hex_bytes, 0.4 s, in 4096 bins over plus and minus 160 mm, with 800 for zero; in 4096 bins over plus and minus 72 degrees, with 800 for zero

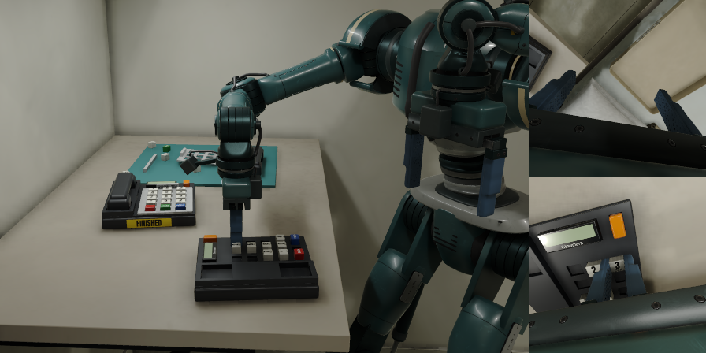R -48 453 1013, 0 100 -1, -7 1 100, 19. L 234 259 725, 0 100 0, 53 0 -85, 110. Base. Camera 497, 0 32 95, 100 -1 0

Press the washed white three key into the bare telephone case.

7FA7F471B800800800B1D800800800800800800000800800800
